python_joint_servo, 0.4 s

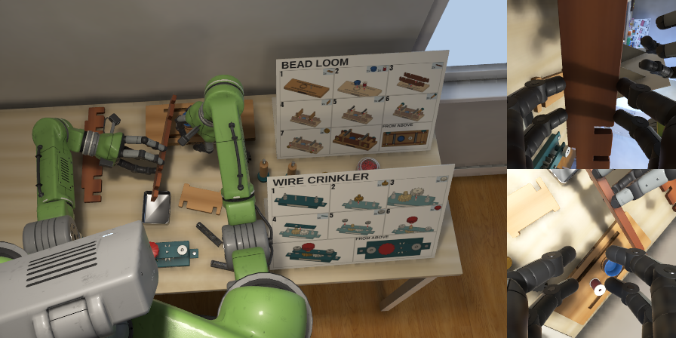R joints -16 21 21 83 82 -152 33, 555 16 189, 8 33 -94, 55 77 32, 28, tips 19 -22 147, 18 22 147, -18 21 147, -18 -22 146. L joints 19 -3 62 20 114 -131 120, 505 110 130, 0 -94 -34, 1 -34 94, 48, tips 18 31 146, 18 -33 146, -18 -33 146, -18 31 146. Torso joints 747. Base. Camera -25 -194 1469, 37 4 -93, 12 -99 0
right.servo_j([-0.278, 0.375, 0.369, 1.451, 1.439, -2.647, 0.579])
right.gripper.move(0.028)
right.move_thumb(0.019, -0.022, 0.147)
right.move_index(0.018, 0.022, 0.147)
right.move_middle(-0.018, 0.021, 0.147)
right.move_ring(-0.018, -0.022, 0.146)
left.servo_j([0.336, -0.047, 1.080, 0.346, 1.985, -2.282, 2.101])
left.gripper.move(0.048)
left.move_thumb(0.018, 0.031, 0.146)
left.move_index(0.018, -0.033, 0.146)
left.move_middle(-0.018, -0.033, 0.146)
left.move_ring(-0.018, 0.031, 0.146)
torso.move(0.747)
base.move(0.000, 0.000, 0.000)

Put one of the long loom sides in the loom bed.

right.servo_j([-0.345, 0.612, 0.201, 1.298, 1.375, -2.548, 0.054])
right.move_middle(-0.018, 0.022, 0.147)
right.move_ring(-0.018, -0.022, 0.147)
left.servo_j([0.336, -0.048, 1.081, 0.347, 1.986, -2.283, 2.101])
left.gripper.move(0.032)
left.move_thumb(0.018, 0.018, 0.143)
left.move_index(0.018, -0.013, 0.142)
left.move_middle(-0.018, -0.015, 0.142)
left.move_ring(-0.018, 0.015, 0.142)
